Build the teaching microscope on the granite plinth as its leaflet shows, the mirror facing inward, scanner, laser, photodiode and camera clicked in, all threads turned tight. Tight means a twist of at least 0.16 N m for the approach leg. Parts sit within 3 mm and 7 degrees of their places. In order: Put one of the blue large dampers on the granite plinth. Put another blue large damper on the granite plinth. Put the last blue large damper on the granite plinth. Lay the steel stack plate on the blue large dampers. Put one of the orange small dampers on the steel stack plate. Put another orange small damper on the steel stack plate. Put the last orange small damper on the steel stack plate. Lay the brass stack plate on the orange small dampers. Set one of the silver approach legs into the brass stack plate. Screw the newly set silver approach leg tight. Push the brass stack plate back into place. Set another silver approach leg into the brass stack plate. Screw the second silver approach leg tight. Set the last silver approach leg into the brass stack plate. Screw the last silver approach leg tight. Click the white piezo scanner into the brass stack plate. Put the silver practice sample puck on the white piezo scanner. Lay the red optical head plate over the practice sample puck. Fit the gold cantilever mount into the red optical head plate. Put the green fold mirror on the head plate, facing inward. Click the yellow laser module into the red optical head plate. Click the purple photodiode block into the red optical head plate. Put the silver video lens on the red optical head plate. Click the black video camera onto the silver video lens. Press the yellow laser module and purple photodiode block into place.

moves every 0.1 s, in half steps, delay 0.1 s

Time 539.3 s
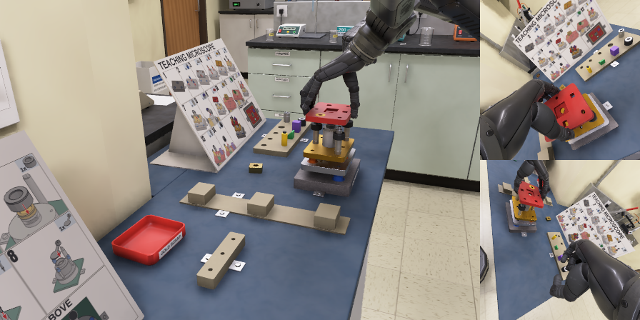C523 R579559540501600500407501462017t517525606i517569608m506543574r490540566l478539559e673531566 L547568472500600500591500458083t515501625i521402626m504403625r488403621l472404607e550491390

L503502497
L503504497
L501504498
L500504497
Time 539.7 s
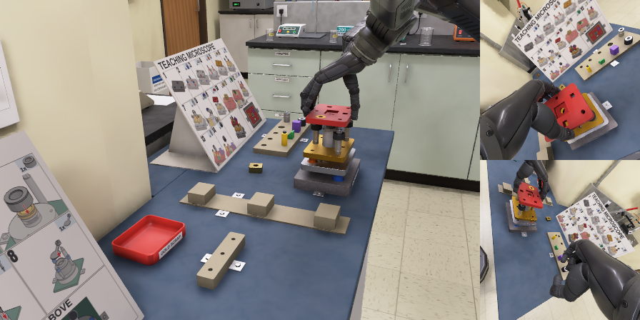C523 R579559540501600500407501462017t517525606i517569608m506543574r490540566l478539559e673531566 L547569472500600500591500458083t515501625i521402626m504403625r488403621l472404607e550491390

L500504497
L503506497
L503508497499498502500t500480500i499504501r500506501
L503504497
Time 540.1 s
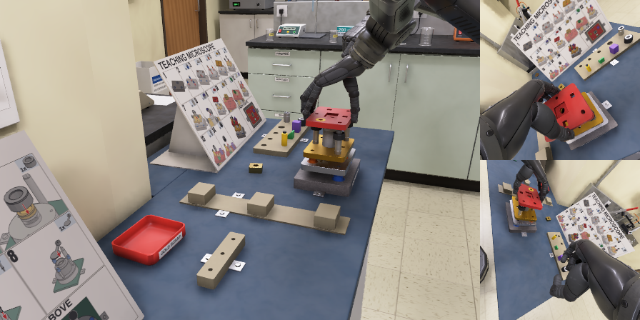C523 R579559540500600500407500462017t517525606i517569608m506543574r490540566l478539559e673531566 L547571472500600500591500458083t515501625i521402626m504403625r488403621l472404607e550492391

hold
hold
hold
L503496497500496500500
L503496497500494500500
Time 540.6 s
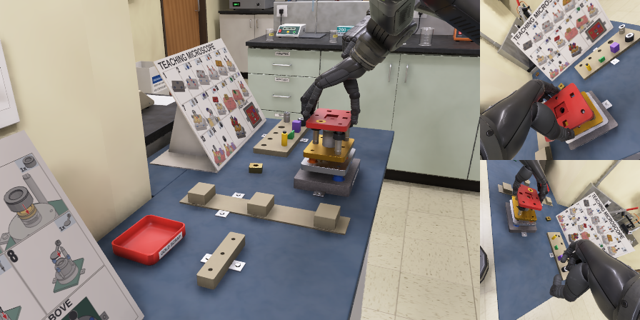C523 R579559540501600500407501462017t517525606i517569608m506543574r490540566l478539559e673531566 L548572472500600499591500458083t515500624i520401626m504403625r487403622l472404607e550492392

L503498497500492500500
L503496497501492498500
hold
Lt502481501m500509500r500506501
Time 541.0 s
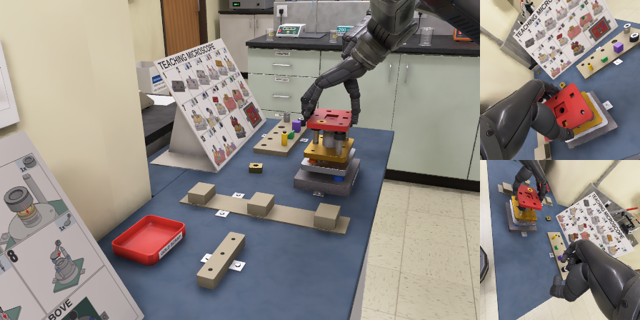C523 R579559540501600500407501462017t517525606i517569608m506543574r490540566l478539559e673531566 L548572472500600500593500463083t514500624i520401626m504402625r488403622l472404607e550492393

L503498497500498500500
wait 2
Lt501486501i500504501m500507500r500504501
Lt500495500i500501500m500502500r500501500
Lt500501500i500499500m500499500r500499500
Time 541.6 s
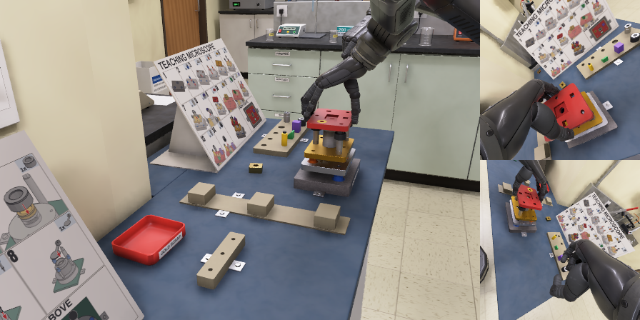C523 R579559540501600500407501462017t517525606i517569608m506543574r490540566l478539559e673531566 L548572472500600500593500463084t514501624i521401626m504402625r487402622l472404607e550492393

Lt500501500i500499500m500499500r500499500l500499499
Lt500502500i500499500m500498500r500498500l500498499
Lt500502500i500499499m500498500r500498500l500497499
Lt500507499i500498499m500495500r500495500l499493497
Lt501509499i500496499m500494500r500494500l499492496
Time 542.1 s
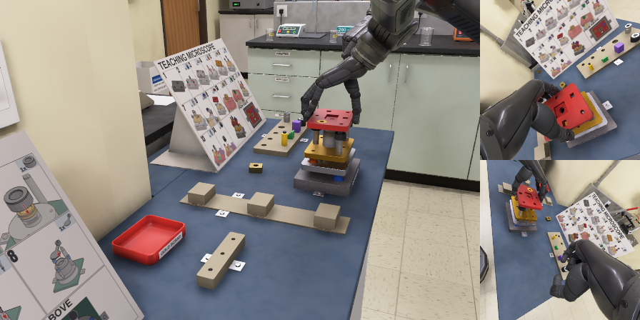C523 R579559540500600500407500462017t517525606i517569608m506543574r490540566l478539559e673531566 L548572472500600500593500463089t514503624i521398626m504400625r487400622l473404607e550492393

Li500495498l500494497
Li500494498l500496498
Li500496499r500499500
Li500497499
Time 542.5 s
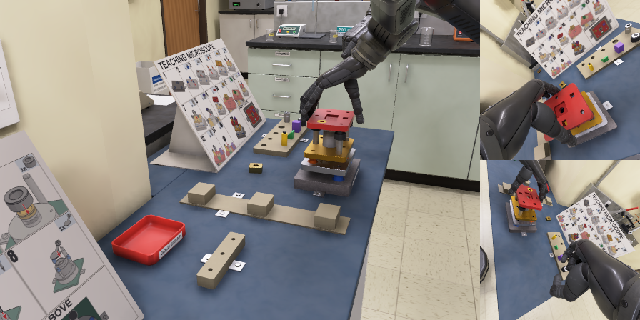C523 R579559540501600500407501462017t517525606i517569608m506543574r490540566l479539559e673531566 L548572472500600500593500464096t515512623i521397625m504394625r487394622l472396603e550492393

L501496498
L501482498
L500466497i500501500
L500462497
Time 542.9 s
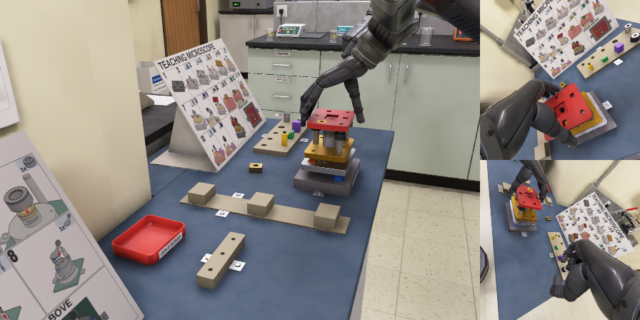C523 R579559540501600500407501462017t517525606i517569608m506543574r490540566l478539559e673531566 L548571472500600499593500464096t515512623i521394624m504394625r487393622l472396602e550491393

L500470497
L501482498
Le507492501
hold
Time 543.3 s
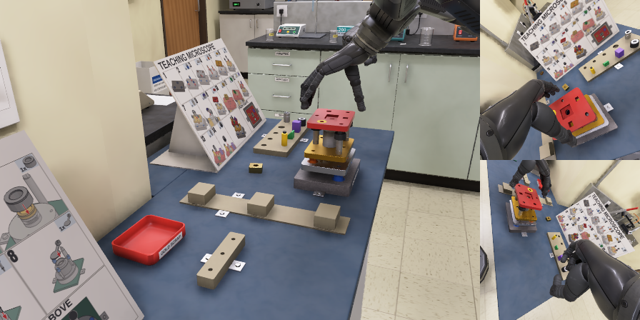C523 R579559540500600500407500462017t517525606i517569608m506543574r490540566l478539559e673531566 L548565472500600500593500464096t515512623i521395624m504394625r487393622l472396602e552489391

hold
hold
Li501500500r500502500
Li502500500m501500500r500521501l501508504
Lm502500500r501552487l503536506
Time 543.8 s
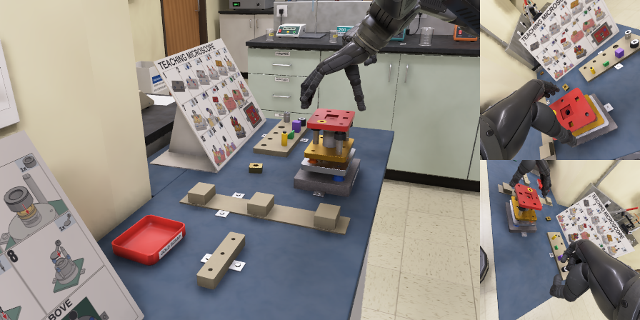C523 R579559540500600500407500462017t517525606i517569608m506543574r490540566l479539559e673532566 L548564472500600500593500464096t515512623i521395624m504394625r487393622l472396602e552488391

Li502500500m502500500r502563457l507561486
Lm502500500r502544446l506556457
Lr502516458l505528452
Lr501501486
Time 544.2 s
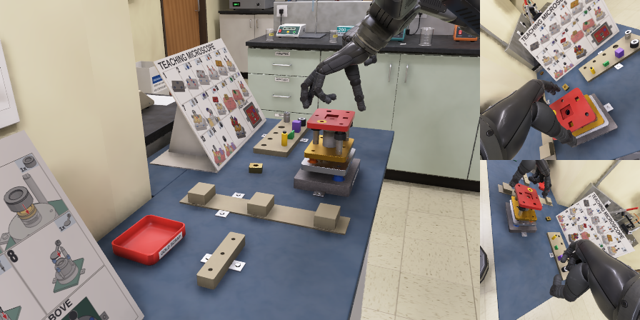C523 R579559540500600500407500462017t517525606i517569608m506543574r490540566l478539559e673532566 L548565472500600500593500464096t515512623i523395624m506394625r489459585l478457591e552488391

Lr501500498l500499492
L497498497500502500500t500498500i500507501m500503500r500500498l500500497
L484490500502512501500t500492501i500513501m500509500
L466484505502526501500t500489501i500516501m500513500
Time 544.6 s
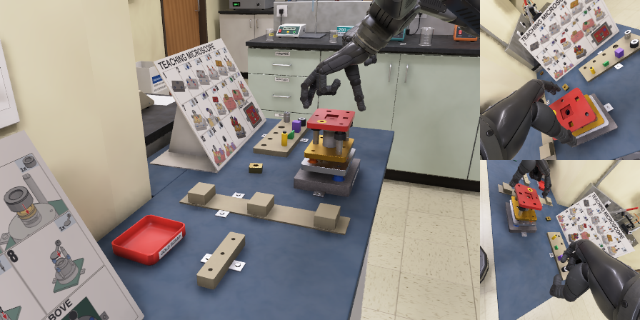C523 R579559540500600500407500462017t517525606i517569608m506543574r490540566l478539559e673532566 L548565472500600499593500463096t515512623i524396624m506394625r490460569l479461561e552488391

L444490512500546500500t500485501i500513500m500513500
L429500518498560499500t500487500i500513500m500513500
L419508520501568498500t500488500i500512500m500512500e465556461
L416510520503570500500t500487500i500506500m500512500
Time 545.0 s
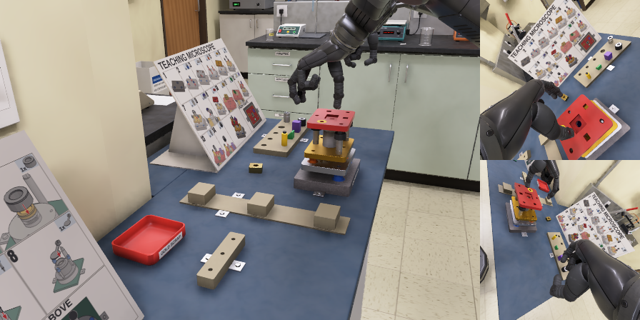C523 R579559540500600500407500462017t517525606i517569608m506543574r490540566l478539559e673532566 L537563475500600499577499437069t515496624i523414625m506410625r490460567l479461560e547495383

L419516520502568501500t500494500i500505500m500505500
L422522519502564501500t500496500i500502500m500505500
Re500500500 L426540518503564500500t500497500m500503500e466608518
L427560516503564500500i500501500r500500499e470618535
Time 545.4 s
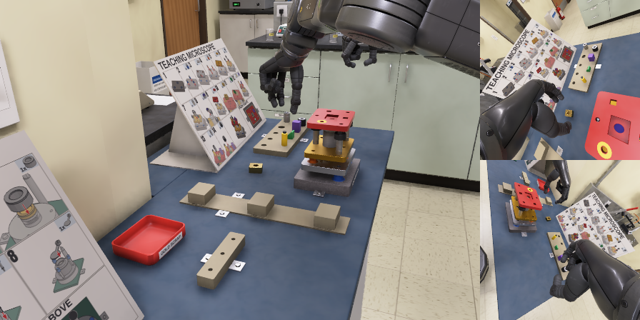C523 R579559540500600500407501462017t517525606i517569608m506543574r490540566l479539559e673531565 L520567480500600499538499408050t515486624i523423625m506420625r490460567l479461560e540510380

L441584512502558501500t499500500m500501500
L458594511502548501500t500497500i500502500m500502500
L475592505502536501500t501490499i500505500m500505499r500499498l500499498
L487580499502524501500t500499500i500499500m500501500r500499500l501500500
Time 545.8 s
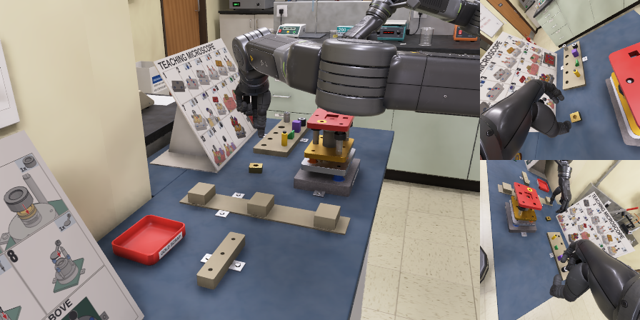C523 R579559540501600500407501462017t517525606i517569608m506543574r490540566l478539559e673531565 L507583483501600500498500400046t515484624i523424625m506423625r490460566l479461560e535533389

L496560499500514503500i500498500r500500501
L498542499500508503500r500500501l500500501
L500520497e500506506
Lt500501500m500499500
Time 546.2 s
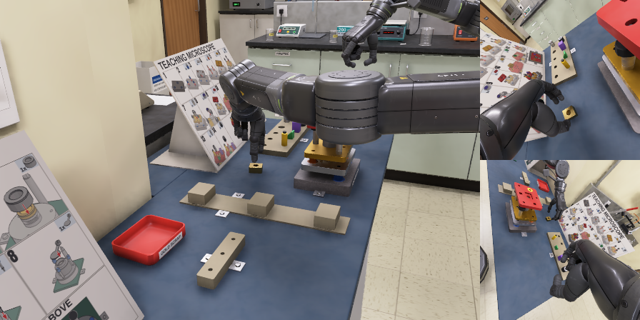C523 R579559540500600500407500462017t517525606i517569608m506543574r490540566l479539559e673531565 L505597484500600500485500401044t515482624i523423625m506424625r490460566l479461559e536543393

L501496498500500500500
hold
hold
L501512498
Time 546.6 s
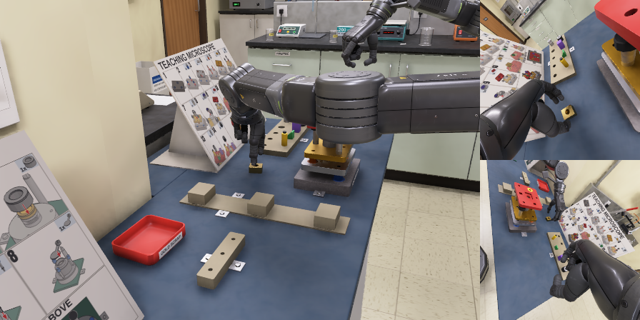C523 R579559540500600500407500462017t517525606i517569608m506543574r490540566l478539559e673531565 L505598484500600500485500401045t515483624i523423625m506423625r490460566l478461559e536543393

L501526498
L501526498
L501516498
L501508498
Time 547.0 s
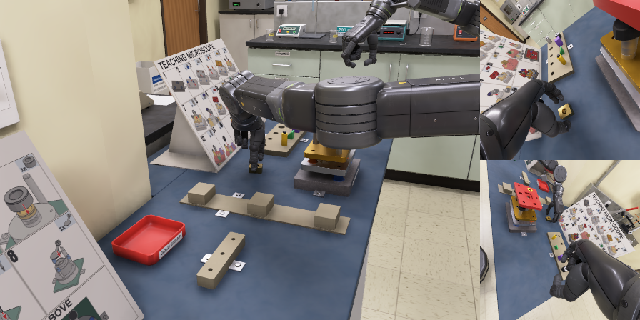C523 R579559540501600500407501462017t517525606i517569608m506543574r490540566l478539559e673531565 L505603484500600500484500401045t515483624i523423625m506423625r490460566l478461559e536545394

hold
hold
hold
L501500496t500495500i500505500m500505500
hold
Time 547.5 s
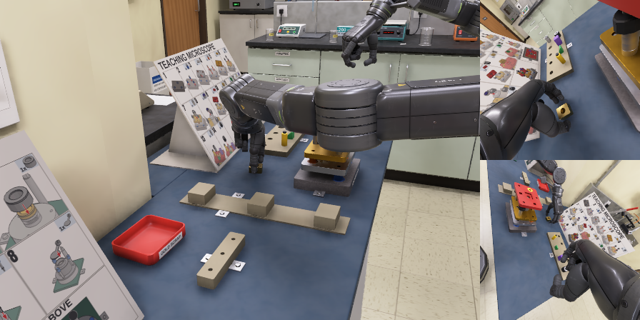C523 R579559540501600500407501462017t517525606i517569608m506543574r490540566l478539559e673531566 L505604484500600500484500401045t515483624i523423625m506423625r490460566l478461559e536546394

L500500497t500495500
Lt500495500i500504500m500505500
L501498498t500496500i500504500
Lt500496500i500504500m500504500
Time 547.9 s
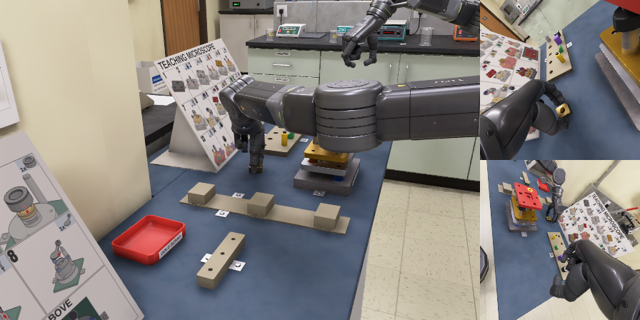C523 R579559540501600500407501462017t517525606i517569608m506543574r490540566l478539559e673531566 L505604484500600500485500401033t515477624i523429625m506429625r490460566l478461559e536546394

Lt500496500i500504500m500505500
Lt500496500i500504500
Lt500495500i500504500m500505500
Lt500500499i500505500m499500500
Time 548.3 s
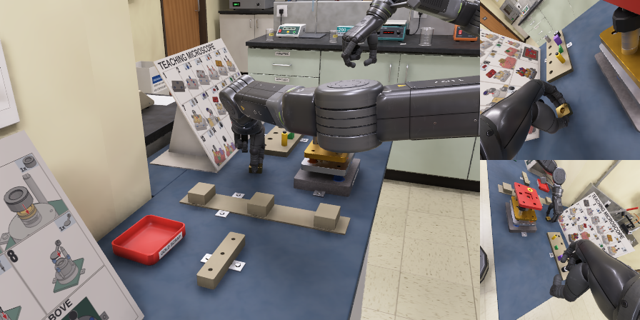C523 R579559540501600500407501462017t517525606i517569608m506543574r490540566l478539559e673531566 L505604484500600500484500401024t515473625i523434625m506434625r490460566l478461559e536546394

Lt500498500i500501500m500501500
L503496497t501494498i500502499m500502499r500500499l501500499
L503484497t501489498i500502499m500504499r500500497l501500497
L503468497500498500500
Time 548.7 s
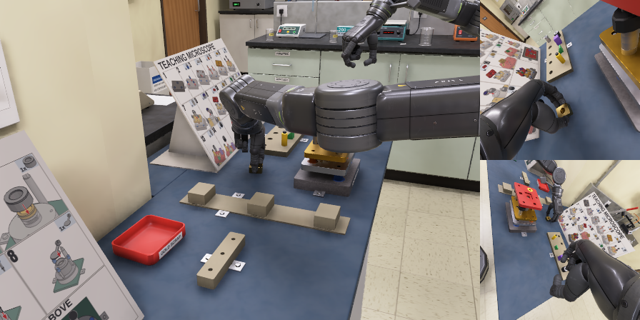C523 R579559540501600500407501462017t517525606i517569608m506543574r490540566l479539559e673531566 L505604484500600500484500401023t515473624i524435625m506435625r490460566l479461559e536546394

L503444497502492501500i499504499m500505498r500500497
L508424497502486501500i499505499r500500497l501500498e496450478
L517406493500476500500l501500498e497432470
L528398490498466499500r500500497l500500498e500420463
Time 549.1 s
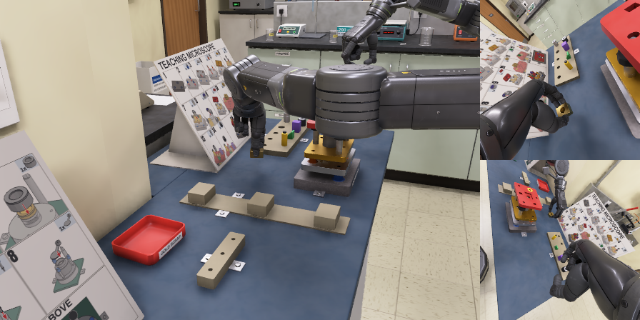C523 R579559540501600500407500462017t517525606i517569608m506543574r490540566l478539559e673531565 L506592484500600500492500400022t515472624i524435625m507435625r490460562l479461556e536540391

L542400486500456500500r500500497l500500498e505412454
L555408482500448500500e513404455
L567426479501444498500r500499497l500499498e520404462
L571442477501440498500
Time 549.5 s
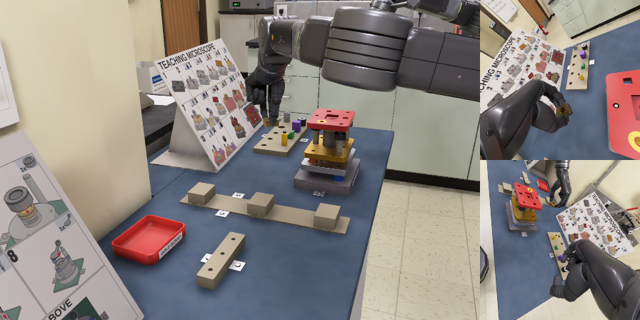C523 R579559540501600500407500462017t517525606i517569608m506543574r490540566l479539559e673531565 L516572481499600500525500403022t515472624i524435625m507435625r491460559l479461553e537521382

L576454476500436497500
L581464475500432497500r499499499l500499499
L583472475498430499500
L582478473500432500500e538432536
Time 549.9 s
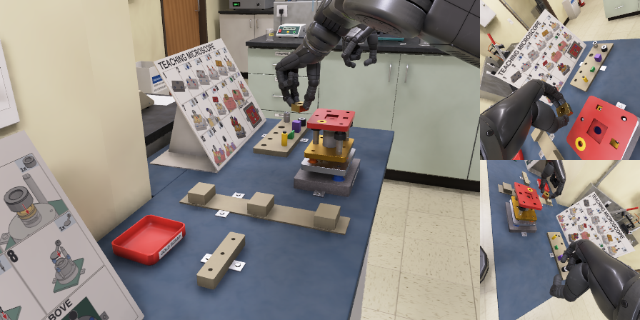C523 R579559540501600500407501462017t517525606i517569608m506543574r490540566l478539559e673531565 L532563476500600500567500426022t515472624i524435625m507435625r490459557l478459552e543503379

L571490477500442500500r500499499l500499499e534446543
L557504481498452499500e526464544
L536514489498468499500
L517520493498484499500
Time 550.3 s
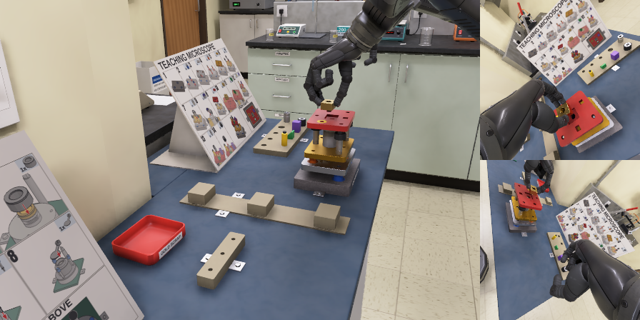C523 R579559540500600500407500462017t517525606i517569608m506543574r490540566l478539559e673531565 L546563472499600500590501457022t515472624i524435625m507435625r490458556l478458551e549492386

L505514497
hold
hold
hold
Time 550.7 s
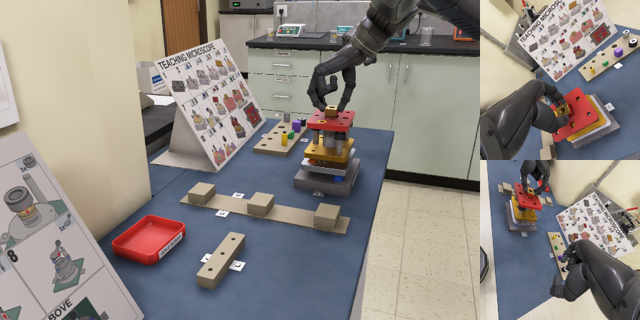C523 R579559540501600500407501462017t517525606i517569608m506543574r490540566l478539559e673531566 L547565472500600500592500461022t515472624i524435625m507435625r490458556l478458551e550492389

L503500497506498500500
L502504494510498498500
L500506494508498499500
L500504497
L501504498
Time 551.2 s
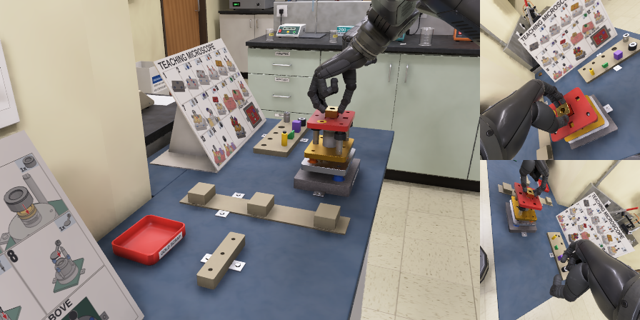C523 R579559540500600500407500462017t517525606i517569608m506543574r490540566l478539559e673531566 L547566472500600505592502462022t515472624i524435625m507435625r490458556l478458551e549493387

L501504498
L501506498
L501506498
hold
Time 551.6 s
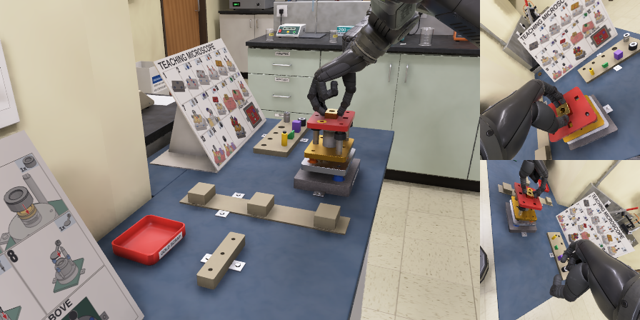C523 R579559540500600500407500462017t517525606i517569608m506543574r490540566l478539559e673531565 L547568472500600505593502462022t515472624i524435625m507435625r490458556l478458551e548494388

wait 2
Rt500498504i499504505
Rt501491513i498515514
Rt500476517i498528516
Rt498469513i499531510
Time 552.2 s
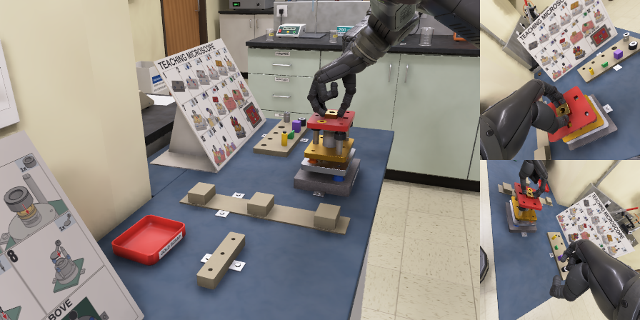C523 R579559540500600500407500462022t518522611i516574614m506543574r490540566l478539559e673531565 L547568472500600505593502462022t515472624i524435625m507435625r490458556l478458551e548494388

Rt498474505
hold
Rt499494499i500502500
Rt499497499i500501500
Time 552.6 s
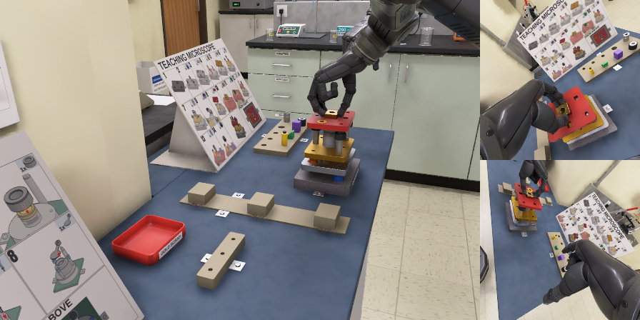C523 R579559540500600500407500462070t516489623i515605624m506543574r490540566l478539559e673531565 L547568472500600505593502462022t515472624i524435625m507435625r490458556l478458551e548494388

R500498497t499503501i500496501 Lt501493498i500504499m499504499r500499500
R490506496500496500500t499510501i500487502 Lt500497499i500502499m500502499
R475518492500490500500t500512501i500488501 L503500497500496500500t500501500i500499500m500499500r500501500
R455532487500480500500t500512500i500487500 Lt500501500r500501500
R438544486502470501500t500510500i500489500e438492507 Lt500502500i500498500m500498500
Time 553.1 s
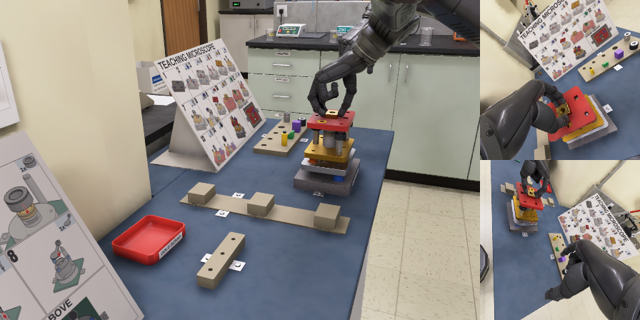C523 R576562539501600500410501457054t515499625i515593625m506543574r490540566l478539559e671531566 L547568472500600505593502464023t515472624i524434625m506434625r490458556l478458551e548494388

R425554482502464501500t500511500i500487500 Lt500503500i500498500m500498500
R419560480499460502500t500513500i500487500 Lt500505500i500496500m500496500
R419562480499460502500t500511500i500488500 L497488492500502500500t500511500i500491500m500489500r500500503l500502504
R418560481502460501500t500510500i500495500 L493470483500504500500t500513500m500487500r500501503l500501503
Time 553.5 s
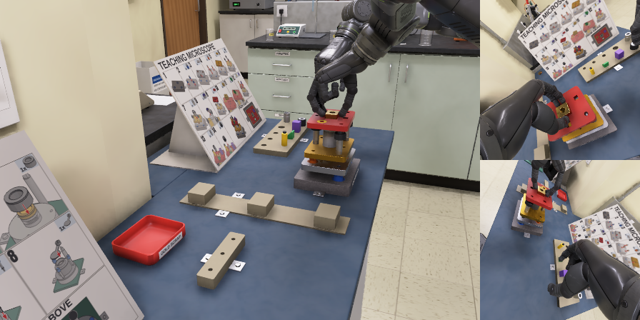C523 R559574536501600500425500434033t515513625i515578625m506543574r490540566l478539559e654531566 L547568472500600505593501464029t515476624i524431626m506431625r490458556l478458551e548493389

R419560480502460501500t500508500i500495500 L486466458500512500500t500507500i500494500m500492500r500501507l501502506
R421558478502460501500t500501499i500495499r500500499e393526468 L474476429500522500500t500501500m500499500l500500503e500506399
R426554481502464501500t500499500i500499500e400526463 L467486410500530500500l500500503e501520374
R438544483502470501500t500499500r501500500e415524460 L465488406499532502500m500502500r500501503l500500502e507532371
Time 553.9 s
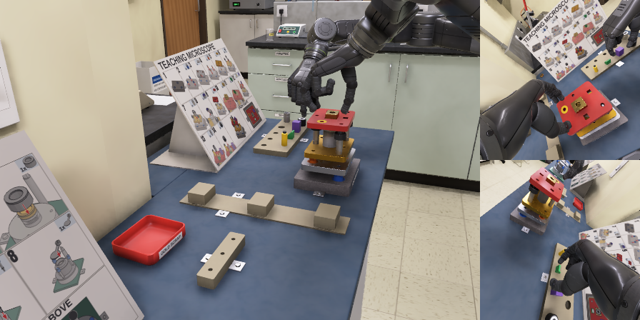C523 R542588532501600500447500415022t515520624i515571625m506543574r490540566l479539559e631536561 L543563462501600504588501453046t515484624i524423626m506422625r490459563l478460556e548493375

R455532487500478503500t500505500i500497500r500500499 L465490406497530500500r500500502e514542371
R470522492499486502500t500503500i500499500r500500501 L467492407497530500500r500500502e523550374
R484512497500492500500t500504500i500497500r499500500 L467492407497532500500l501500501e532554382
Rt500501500i500501500r500500501 L465492406497532500500r500500501e538558393
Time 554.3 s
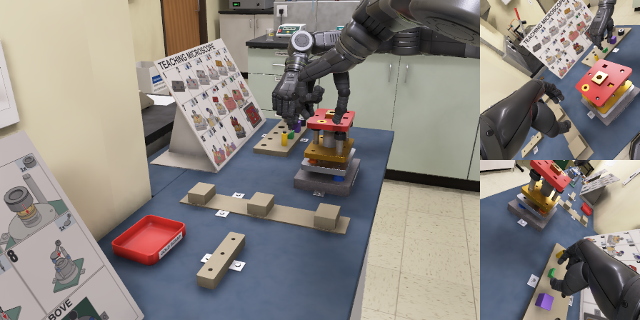C523 R533595530500600499460500408020t515522624i515570625m506543574r490540566l479539559e616541554 L535561441501600503575501434045t515483624i524423626m506423625r490460565l478460558e552502348

R500498500502500501500 L464492407499532502500e542560406
Rt500499500 L465494406499532502500l500501501e545560418
L465492406497532503500
L465492409496532502500
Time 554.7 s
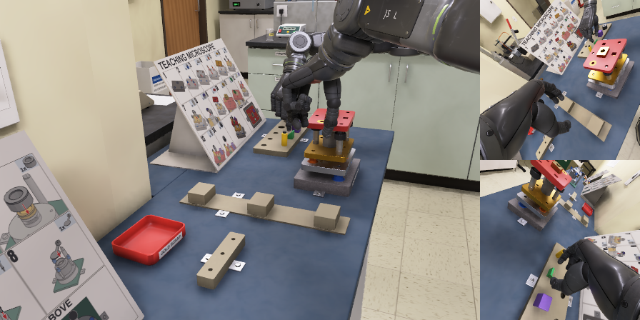C523 R532595530500600500461500408020t515523624i515571625m506543574r490540566l479539559e615541553 L528560421501600502558501418045t515483624i524423626m506423625r490460566l479461559e561514327

R503496500 L471492421497528500500
L476494434499524502500
L481496452499518502500
L489496467499512502500
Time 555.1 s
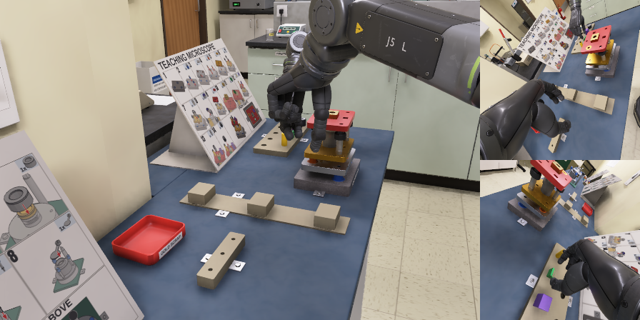C523 R532595530500600500461500408020t515522624i515571625m506543574r490540566l479539559e615541553 L521559405500600501541501409045t515483624i524423626m506423625r490460566l479461560e569524317

L495496482
hold
L503498500
hold
hold
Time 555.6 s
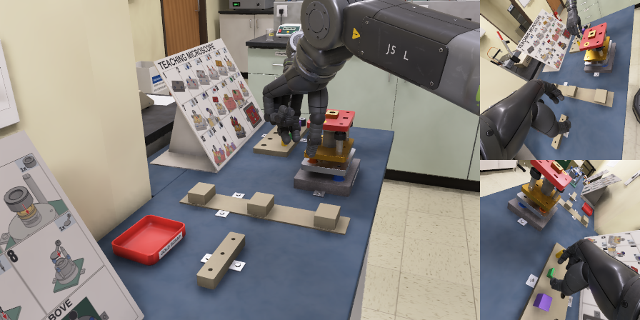C523 R532595530500600500461500408020t515522624i515571625m506543574r490540566l479539559e615541553 L520559402500600501538501407045t515483624i524423626m506423625r490460566l479461560e570526316

hold
R502498501
R503498503 L503496503
R503498503
R503498503
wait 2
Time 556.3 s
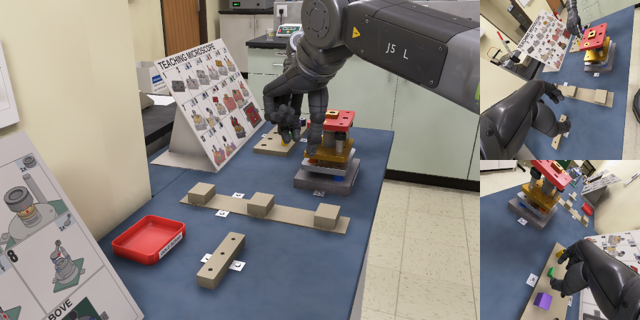C523 R532595530500600500461500408020t515522624i515571625m506543574r490540566l479539559e615541553 L520559402500600501538500407045t515483624i524423626m506423625r490460566l479461560e570526316

R503514500
R503528500500502500500
R500530500
R502520501
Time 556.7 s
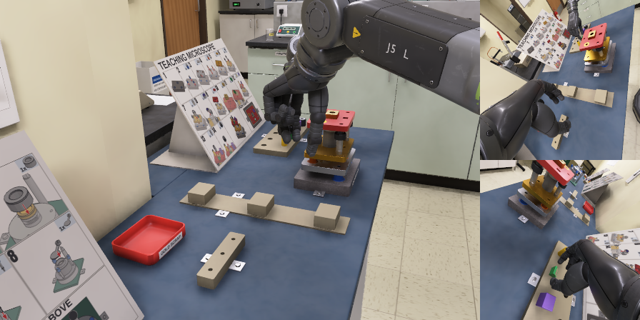C523 R532599530500600500460500408020t515522624i515571625m506543574r490540566l479539559e615543553 L520559402500600501538501407045t515483624i524423626m506423625r490460566l479461560e570526316

R503510500
hold
L504498501
hold
Rt500503500i500498500
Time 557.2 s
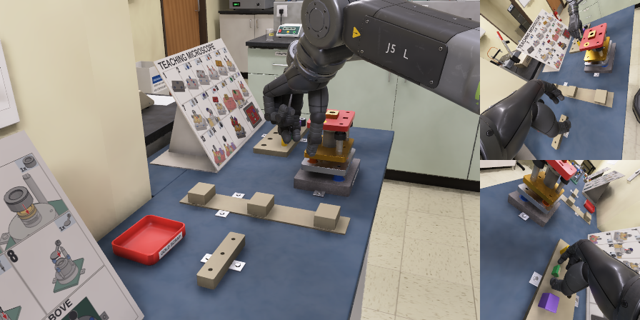C523 R532601530500600500460500408020t515522624i515571625m506543574r490540566l479539559e615544553 L520559402500600501538501407045t515483624i524423626m506423625r490460566l479461560e570526316

Rt500505500i500496500
R502500501t500505500
Rt500505500i500496500
Rt500504500i500496500
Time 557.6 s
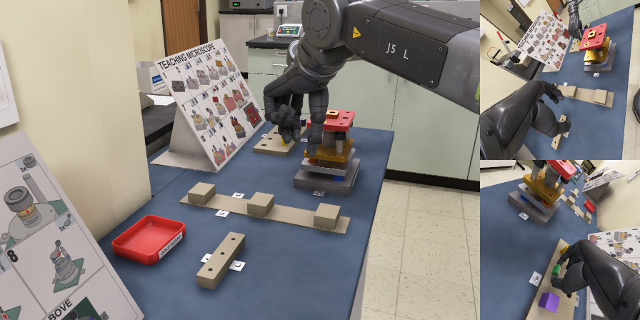C523 R532601530500600500460500408014t515527624i515568625m506543574r490540566l479539559e615544553 L520559402500600501538501407045t515483624i524423626m506423625r490460566l479461560e570526316

Rt500504500i500496500
Rt500504500i500496500
Rt500504500i500496500
Rt499500500i500498500
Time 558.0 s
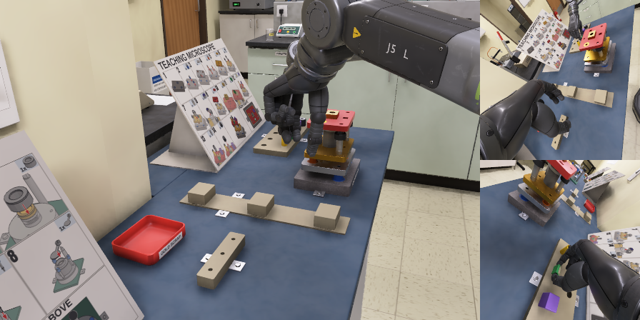C523 R532601530500600500460500408008t515531625i515564625m506543574r490540566l479539559e615545553 L520559402500600501538500407045t515483624i524423626m506423625r490460566l479461560e570526316

Rt500504499i500496499r500500499
R503496500t501507498i501493498m500500497r500500497l501500497
R503484500
R503468500t501508498i501493498m500500497r500500497
